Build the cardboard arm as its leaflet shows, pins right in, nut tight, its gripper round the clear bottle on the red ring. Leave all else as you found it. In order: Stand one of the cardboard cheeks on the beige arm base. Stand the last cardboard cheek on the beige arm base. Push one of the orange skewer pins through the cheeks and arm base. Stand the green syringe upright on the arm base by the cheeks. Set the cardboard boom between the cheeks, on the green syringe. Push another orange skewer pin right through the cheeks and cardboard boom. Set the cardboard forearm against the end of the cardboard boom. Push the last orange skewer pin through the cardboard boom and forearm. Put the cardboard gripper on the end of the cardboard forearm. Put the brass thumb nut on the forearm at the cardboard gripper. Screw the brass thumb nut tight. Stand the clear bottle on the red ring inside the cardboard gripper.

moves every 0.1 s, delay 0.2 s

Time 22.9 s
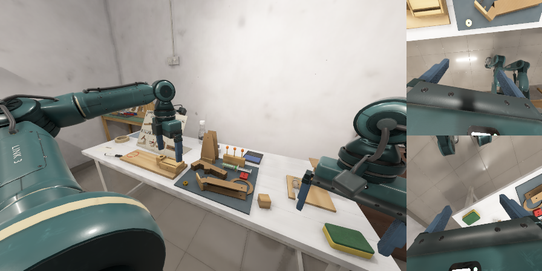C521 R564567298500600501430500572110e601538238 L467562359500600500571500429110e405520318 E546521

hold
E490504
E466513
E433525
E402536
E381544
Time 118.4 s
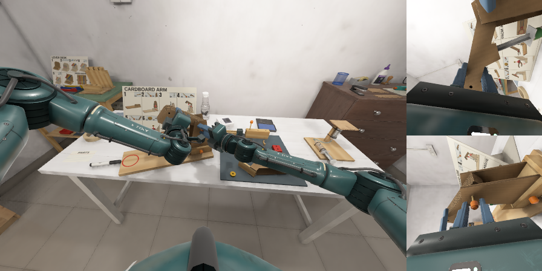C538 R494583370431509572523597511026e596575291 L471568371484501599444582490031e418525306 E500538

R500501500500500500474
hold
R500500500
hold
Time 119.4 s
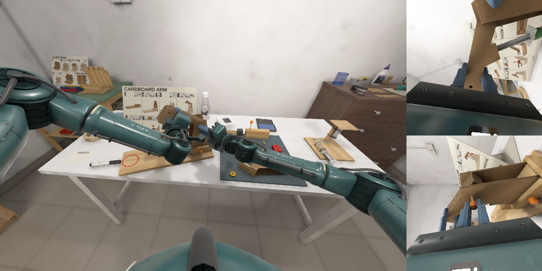C538 R494584370431509572524596511014e596575291 L471568371484501599444582490031e418525306 E500538

hold
L501499499
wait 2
R499497502
R498497504
R498497507
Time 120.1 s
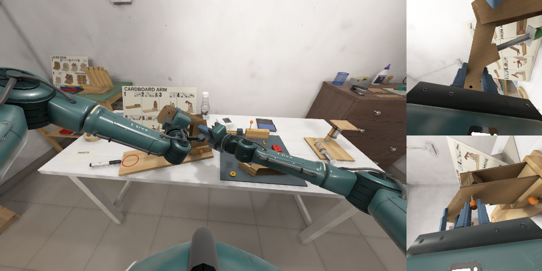C538 R494584370431509572524596511014e596575291 L471568371484502599444582489031e418525306 E500538

R498497508
hold
hold
hold
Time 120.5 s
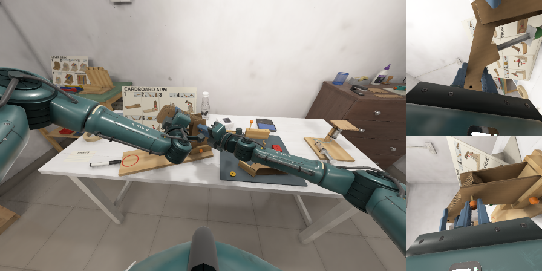C538 R493584371430509571524596511014e595575292 L470568372481501598444582489031e418525306 E500538

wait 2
R499497507
R498497509
R498498511
R498498511
hold
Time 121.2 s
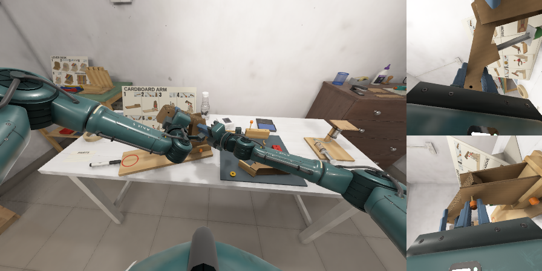C538 R493584372430509571524596512014e594575293 L470568372481501598444582488031e418525307 E500538

hold
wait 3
R500498503499501500500
R500498501
R500498500500500500500
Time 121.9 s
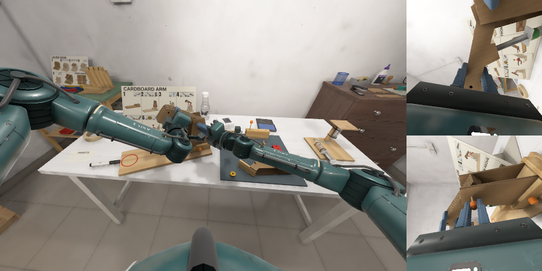C538 R493584374430508571523596512015e593575293 L470568372480501598444582488031e419525307 E500538

R500498499500500500514
R500499500500500500511
hold
hold
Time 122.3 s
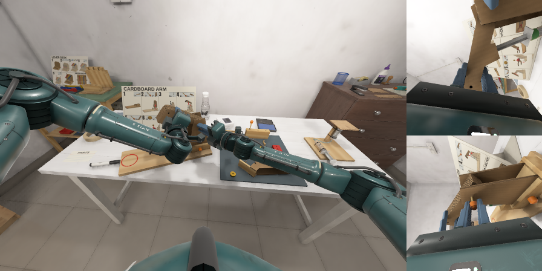C538 R493583373430508571523597512017e594575292 L470567372482501598444582489031e418525306 E500538

hold
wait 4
R501501500
hold
hold
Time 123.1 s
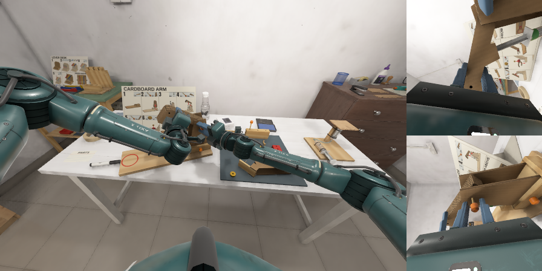C538 R493583373430508571523596512026e594575293 L471567371484500599444582490031e418525306 E500538

hold
R500499501499499501500
R501499503499498502474
hold
hold
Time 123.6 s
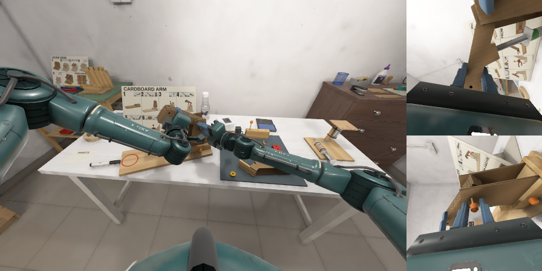C538 R493583374430508571523597512026e594575293 L471567371484500599444582490031e418525306 E500538

hold
hold
hold
hold
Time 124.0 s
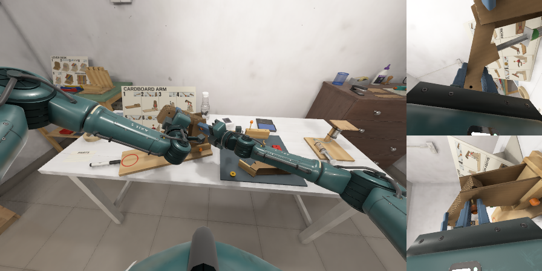C538 R493583374429507570521597512015e594576292 L471567371484501599444582490031e418525306 E500538

hold
R498500500
hold
hold
R498499501
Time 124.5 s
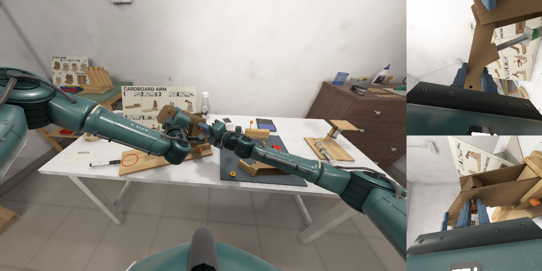C538 R493583374429507570521597512014e594576292 L471567371483501599444582490031e418525306 E500538

R498499502
hold
hold
hold
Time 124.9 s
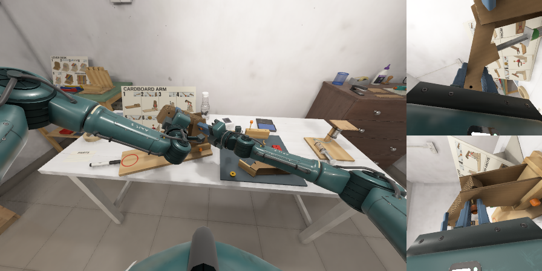C538 R493583375429507570521597512014e593576293 L470567371483501599444582490031e418525306 E500538

hold
hold
hold
R498499501499500500515
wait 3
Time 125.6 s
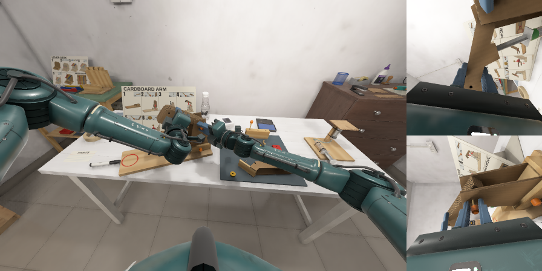C538 R493583375428507569521597512024e593575293 L471567371483501599444582490031e418525306 E500538

R500498500
R502499495
R504499489
R506500484
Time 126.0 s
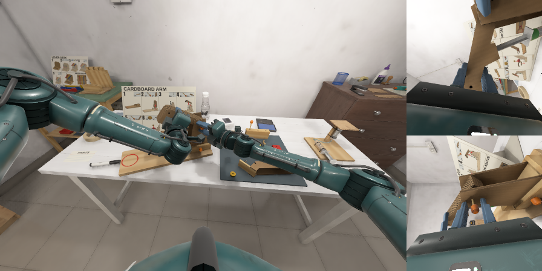C538 R493583374428507569521597511030e593575293 L471567371483500599444582490031e418525306 E500538

R506500482
R506501484 L500501502499501499500
R504501488 L499502505498501498500
R502500493 L499502507497501498500
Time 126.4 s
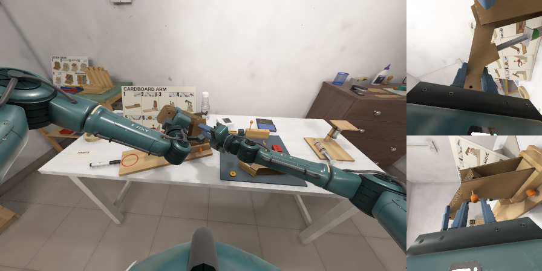C538 R495583367429507570521597512029e597576290 L471567371483501599444582490031e418525306 E500538

L499502506497501498521
L500502504
hold
hold
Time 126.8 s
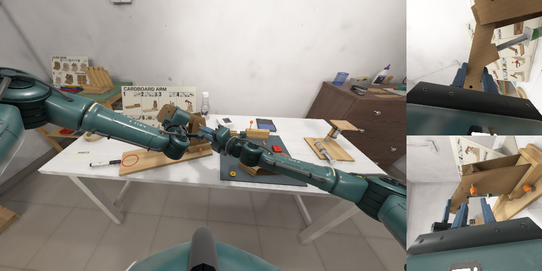C538 R496583365429508570521597511029e600576288 L470568374484505599445582486036e417525306 E500538

hold
hold
hold
hold
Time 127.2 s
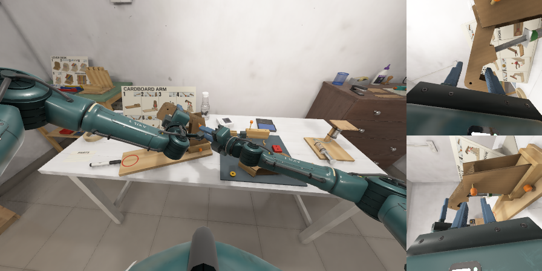C538 R496583365429507570521597511029e599576288 L470568374484505599445583487052e416525306 E500538

hold
R500501500500499499484 L501499492
R500501501499497498470 L503499482
R501500501498497498500 L505499471499501499500e500496499
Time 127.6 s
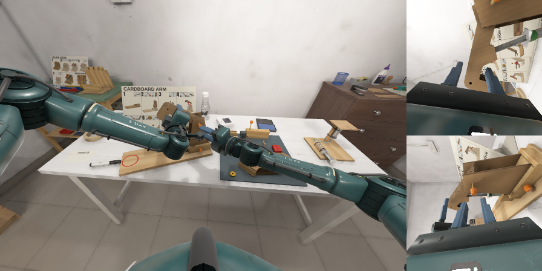C538 R496583365428508569521597512029e599576288 L470568374484505599446583487052e416525306 E500538

R501500501498498498500 L505500464497501496507e497496498
L500503463492501489500e484498494
L495506467486502483508e473500489
L492509474483502480500
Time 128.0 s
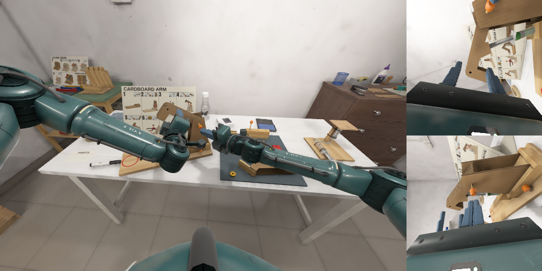C538 R496583365426511567524597510000e600571290 L472568360486510599449585485059e415524305 E500538

L491512481482502479500
L491516488482502479500
L492517493482502480500
L493519497482502481500
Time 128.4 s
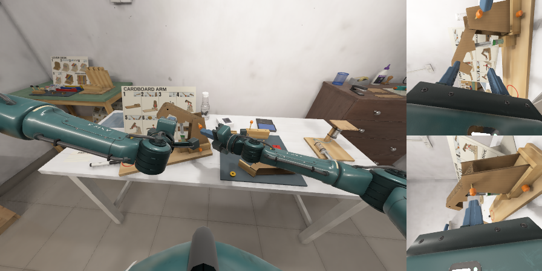C538 R496583365426511566524597510000e601571290 L468573350496538593475589463063e402525299 E500538

L493521500482502480506
L492523502482502480500e473510477
R500500500 L493522504483502480500e478508479
L494523505483502480497
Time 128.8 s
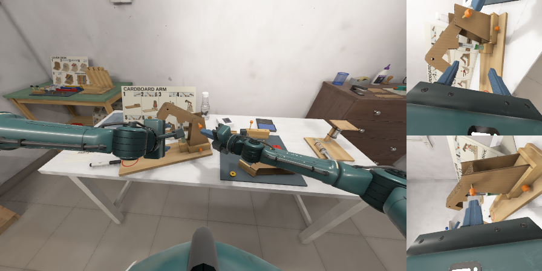C538 R496583365426511566524597510000e601571290 L465581349513561578500579439070e387530290 E500538

L493525507482502480500
L493525509482502480500
L494525512482502480500
L494526516483502481500e500516502
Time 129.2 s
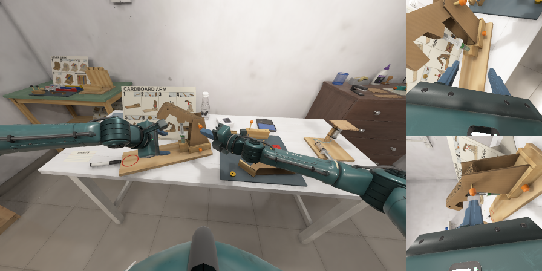C538 R496583365426511566524597510000e601571290 L462592351535572560519557420066e380535282 E500538

L494527520484502481500e503527506
L494530524484502481500e509540510
L494532529484502482500e517546515
L496529530486502483500
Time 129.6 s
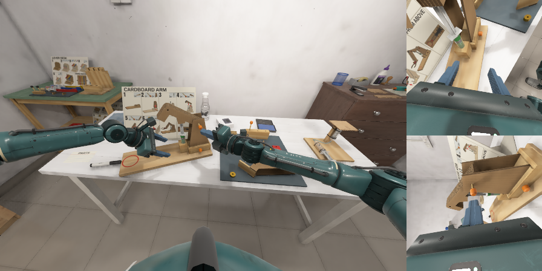C538 R496583365426511566524597510000e601571290 L459604359557572540530527408066e379542282 E500538

L499524528490501486500
L503516523494500492500
L506508517
L504502510
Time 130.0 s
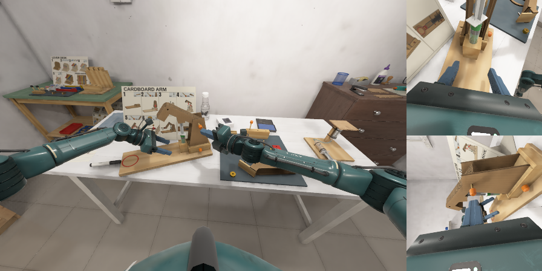C538 R496583365426511567524597510000e601571290 L458616372574563525531501405066e389560289 E500538

L501501504
L500500501500500500500
hold
hold
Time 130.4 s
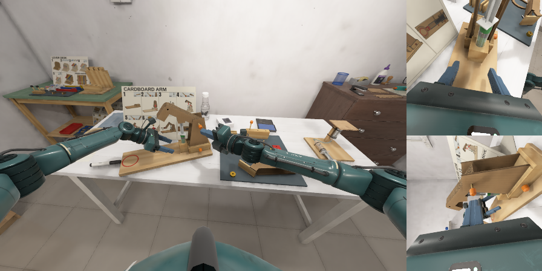C538 R496583365426511567524597510000e601571290 L460617376574563525531501405066e394563293 E500538

L506501502
L512503504
L518504505
L521504506
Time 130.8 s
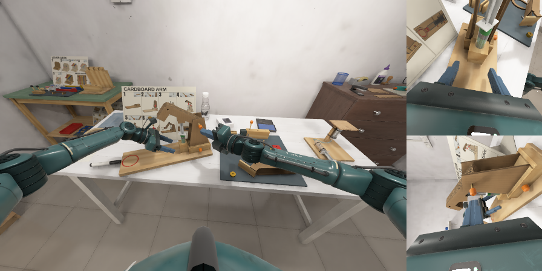C538 R496583365426511566524597510000e601571290 L462618376574562524531500405066e395563294 E500538

L520503506
L517503505e513500509
L514503504e511500508
L511503503500500500500e509501506
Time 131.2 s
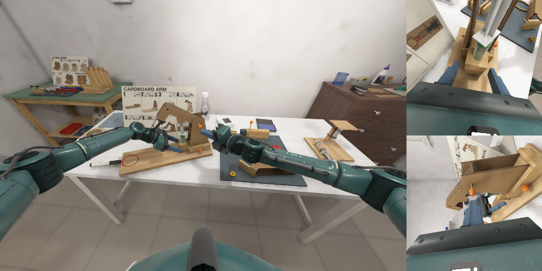C538 R496583365426511567524597510000e601571290 L470619379574562524531500405066e401565297 E500538

L506502502
L502500501
hold
L500500500500500500460
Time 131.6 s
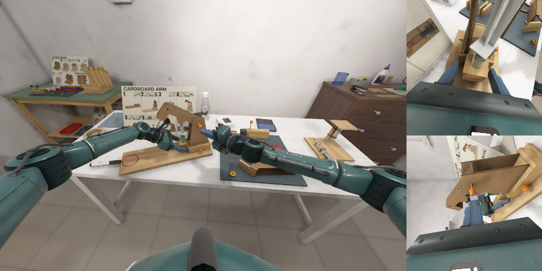C538 R496583365426511566524597510000e601571290 L474620380574562524531500405066e405565300 E500538

L500500500500500500460
L500500500500500500460
L500500500500500500460
L500500500500500500460
L500500500500500500490
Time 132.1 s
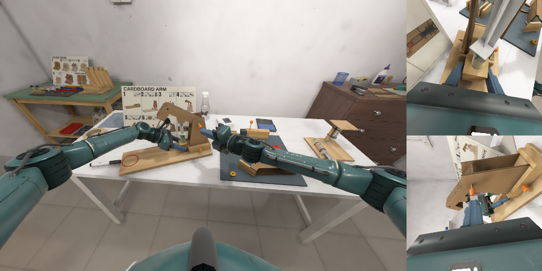C538 R496583365426511566524597510000e601571290 L474620380574562524531500405045e405565300 E500538

L500500500500500500490
L500500500501499500490
hold
hold
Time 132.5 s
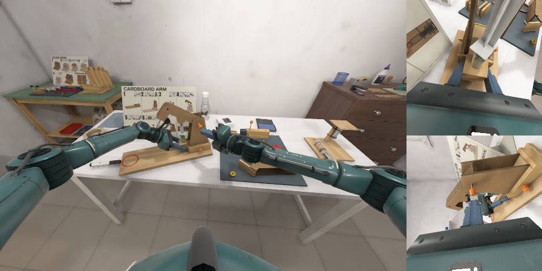C538 R496583365426511566524597510000e601571290 L474620380575562523530500405044e405565300 E500538

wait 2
R500500501
R499500503
R497500504
R497500505
R498500505
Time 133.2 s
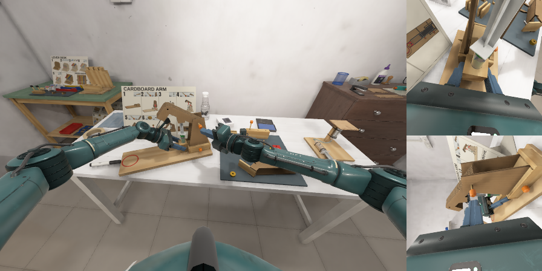C538 R496583366426511567524597510000e600571290 L474620380575562523530500405044e405565300 E500538

R498500505
R498500505
R499500505
R499500504
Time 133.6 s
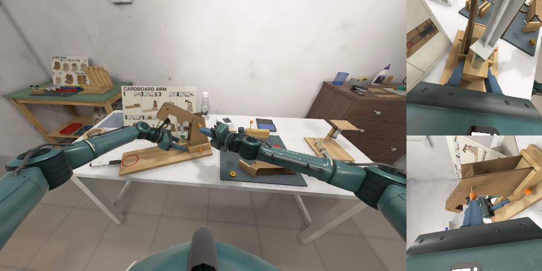C538 R495583368426511566524597510000e599571292 L474620380575562523530500405044e405565300 E500538

R498500504
R498500504
R499500505
R499500505
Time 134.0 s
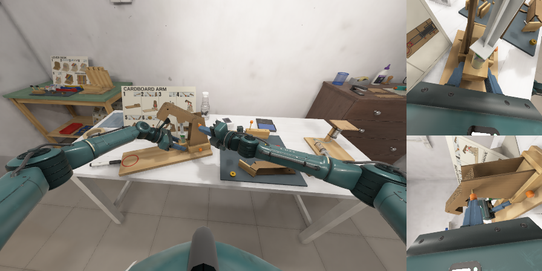C538 R494583370426511566524597510000e597570293 L474620380575562523530500405044e405565300 E500538

R499499505
R499499505
R498500505
R498500504
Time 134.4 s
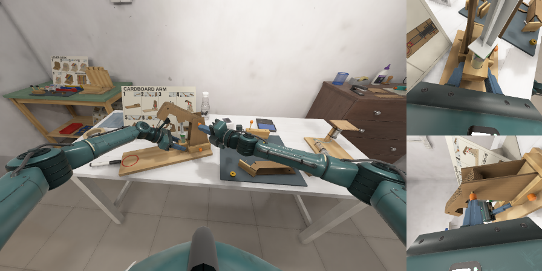C538 R493583373426511566524597510000e596570294 L474620380575562523530500405044e405565300 E500538

R499500504
R499500505
R498500504
R499500504
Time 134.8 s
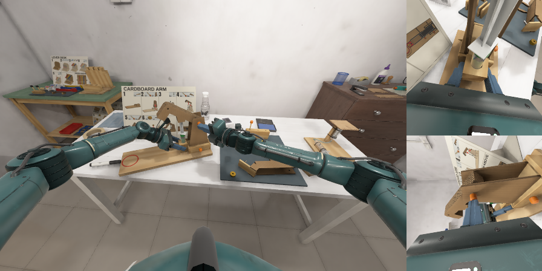C538 R493583375426511566524597510000e595570295 L474620380575562523530500405044e405565300 E500538

R500500500 L500500500500500500500
hold
hold
hold
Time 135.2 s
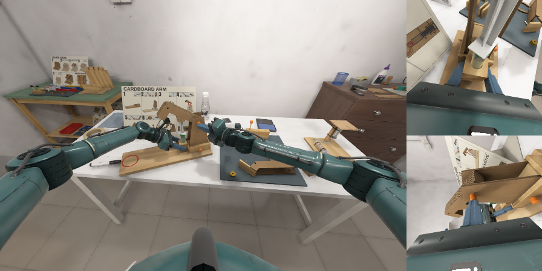C538 R493583375426511566524597510000e594570295 L474620380574562524531500405044e405565300 E500538

hold
hold
R501500499
R503500493
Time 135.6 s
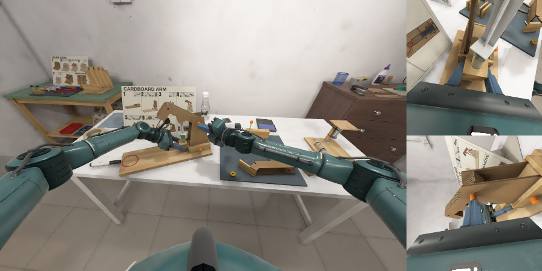C538 R493583375426511566524597510000e594570295 L474620380574562524531500405044e405565300 E500538

R505500486500500500514
R511498481500500500506
R517495479500500500511
R526491479
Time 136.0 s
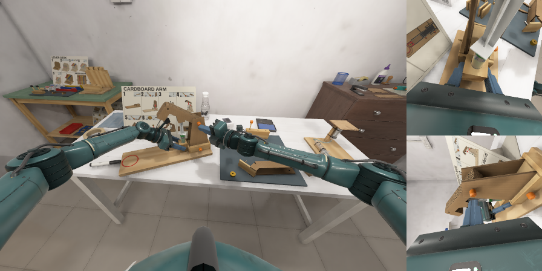C538 R494583371426512566524597510002e596570294 L474620380574562524531500405044e405565300 E500538

R534488479499500500518 L500500499
R539485479 L501500495500503500500
R540484478500500500525 L503500491500506500500
R536486480 L504500487500509500500
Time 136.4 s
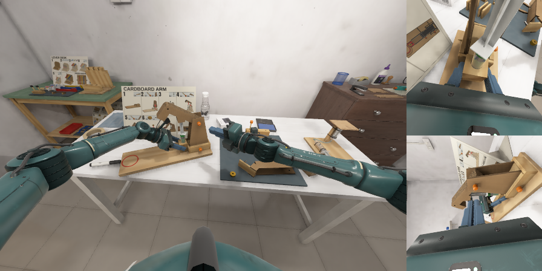C538 R507579361426512567524597509002e608566285 L474620380574562524530500405044e405565300 E500538

R531489484500499501518 L504500486500511500500
R523491488 L505500485500512500500
R514494492500500500500 L505500485500512500500
R507497496 L505500485500511500500
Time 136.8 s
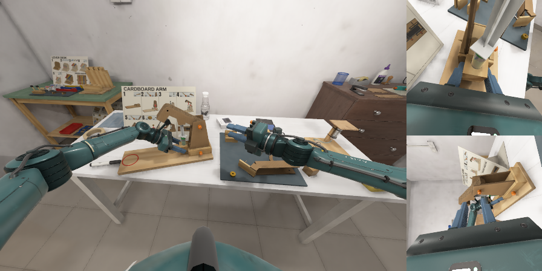C538 R522573353426512566524597509030e621559272 L475620375577562515519500402044e405565299 E500538

L504500486500511500500
L504500486500511500500
L504500486500511500500
L503500487500510500500
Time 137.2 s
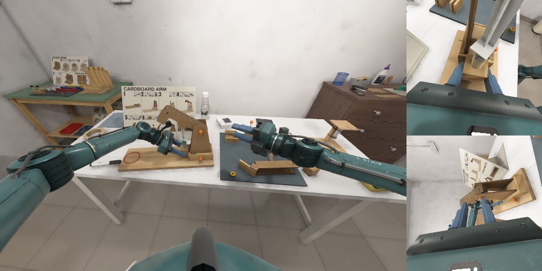C538 R525572351426512566524597509030e623557268 L477620368578562503505500400044e405566299 E500538

L503500490500508500500
L502500494500505500500
hold
hold
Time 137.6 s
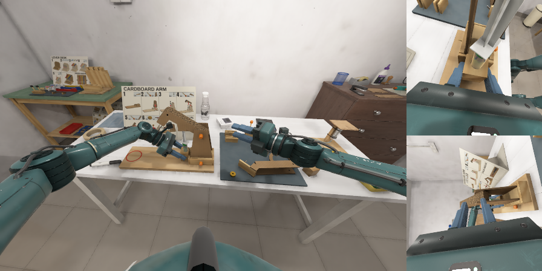C538 R525572352426512566524597509030e623557268 L478620364578562495494500400044e406566300 E500538

hold
hold
hold
R501500500
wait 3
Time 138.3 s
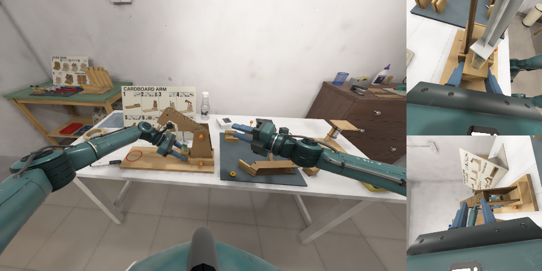C538 R525572352426512566524597509030e623557268 L478620364578563495493500400044e406566300 E500538

L500500499500502500522
hold
hold
hold
hold
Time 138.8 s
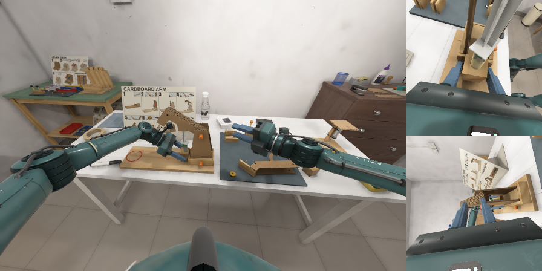C538 R525572352426512566524597509030e623557268 L478620363578563494492500400058e406566300 E500538

hold
R503496500502499499505 L496499501
R508489502505498498500 L488497501e494495498
R516483505510496496500 L476495501e488493495
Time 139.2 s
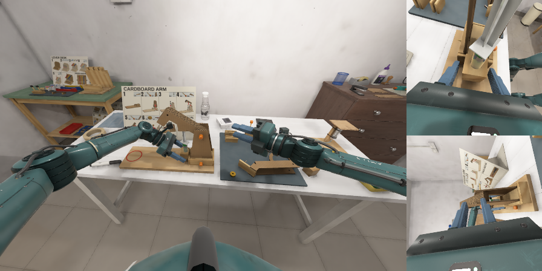C538 R525572351426512566524597510031e623557268 L478620363578563493492499400066e407566300 E500538

R525477507515494493500 L465493500e484494493
R532477508519492491500 L462489491e474493486
R536483509522490490500 L466484477e462489477
R539492510523490489500 L471479466500500502500
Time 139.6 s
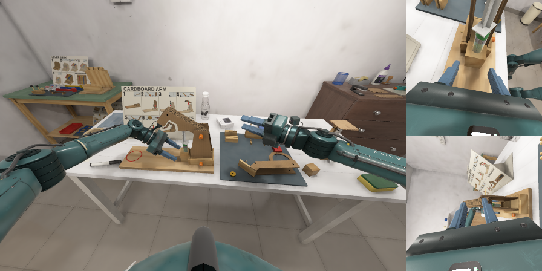C538 R534564354422507563531591529035e625554264 L466617363578563493492500400066e402564298 E500538

R540500510524490489500 L476475462500500504500
R537508509523490490500 L480470464500499510504
R533517508520491491500 L484464469500498519500
R525519506515494493500 L486460474501498525500
